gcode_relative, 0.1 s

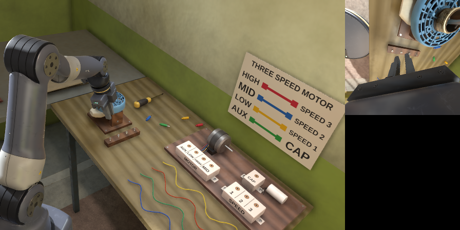R 527 -93 128, 15 -20 -97, 98 -10 17, 16. Base. Camera -387 -394 869, 80 5 -60, 17 -98 14

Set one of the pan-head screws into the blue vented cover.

G91 G1 X-5.3 Y-3.1 Z-8.3 A2.1 B0.9 C-3.3 S15.9
